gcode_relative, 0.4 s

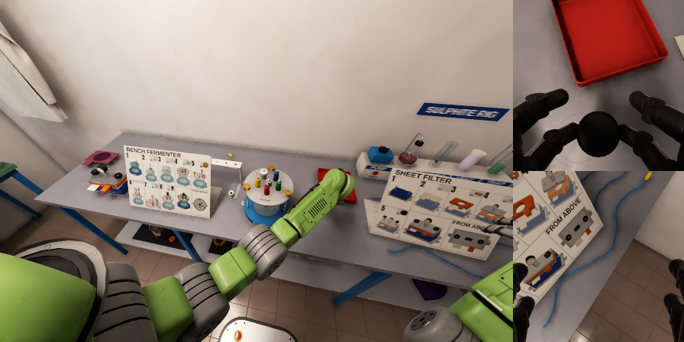R 425 -613 1119, 33 -47 -82, -82 -57 0, 126, tips 18 -74 147, 18 74 147, -18 74 147, -18 -74 147. L 651 -200 944, 52 -18 -84, -33 -95 0, 56, tips 18 36 147, 18 -36 147, -18 -25 147, -18 25 147. Base. Camera 114 13 1571, 69 15 -70, 21 -98 0

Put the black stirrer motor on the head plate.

T2 G91 G1 X-1.3 Y57.1 Z70.6 A0.2 B-0.1 C3.8 S55.8
